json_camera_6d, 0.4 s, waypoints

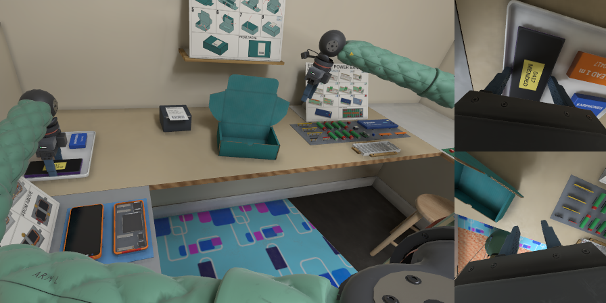R 315 -215 1057, -24 76 60, 61 -36 71, 44. L -545 45 853, -13 82 56, -29 -57 77, 77. Base. Camera 600, 13 -82 -56
{"right": {"position": [0.315, -0.215, 1.057], "rotation": [-0.755, -0.534, 0.380, 0.610, -0.361, 0.705], "gripper": 0.044}, "left": {"position": [-0.545, 0.045, 0.853], "rotation": [-0.947, 0.061, -0.316, -0.293, -0.568, 0.769], "gripper": 0.077}, "base": [0.000, 0.000, 0.000]}

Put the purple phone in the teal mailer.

{"right": {"position": [0.315, -0.216, 1.057], "rotation": [-0.755, -0.534, 0.380, 0.610, -0.361, 0.705], "gripper": 0.044}, "left": {"position": [-0.545, 0.044, 0.853], "rotation": [-0.947, 0.060, -0.316, -0.293, -0.568, 0.769], "gripper": 0.062}, "base": [0.000, 0.000, 0.000]}
